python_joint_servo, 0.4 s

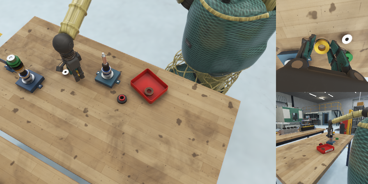R joints 120 20 53 81 124 72 30, 852 -49 61, 0 0 -100, 29 -96 0, 48. Torso joints 398. Camera 805 639 966, -20 -44 -87, -92 39 1
arm.servo_j([2.098, 0.341, 0.933, 1.416, 2.157, 1.263, 0.530])
arm.gripper.move(0.048)
torso.move(0.398)

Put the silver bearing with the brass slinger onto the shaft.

arm.servo_j([2.188, 0.342, 0.981, 1.381, 2.216, 1.386, 0.511])
arm.gripper.move(0.038)
